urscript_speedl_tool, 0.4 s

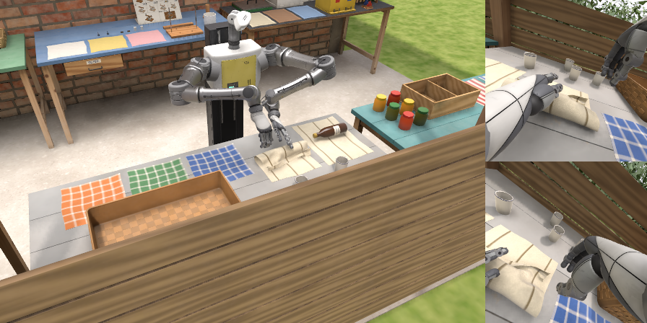R 105 1036 1450, 0 100 0, 42 0 -91, 32, tips 15 27 134, 25 75 135, 6 75 135, -11 75 131. L 143 1120 1565, -47 61 -63, -78 4 62, 40, tips 30 -105 101, 29 -155 105, 5 -166 110, -17 -157 104. Base. Camera 1188, 0 62 78, 100 0 0

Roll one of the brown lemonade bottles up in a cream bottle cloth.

speedl(in_tool([0.000, 0.000, 0.000, 0.00, 0.00, 0.00]), a=5) # right
rq_move(177) # right
set_thumb([0.000, 0.000, 0.000]) # right
set_index([0.000, 0.000, 0.000]) # right
set_middle([0.000, 0.000, 0.000]) # right
set_ring([0.000, 0.000, 0.000]) # right
speedl(in_tool([0.001, -0.008, 0.005, 0.00, 0.00, 0.00]), a=5) # left
rq_move(158) # left
set_thumb([0.000, 0.000, 0.000]) # left
set_index([0.000, 0.000, 0.000]) # left
set_middle([0.000, 0.000, 0.000]) # left
set_ring([-0.005, 0.003, 0.003]) # left
set_base([0.000, 0.000, 0.000])
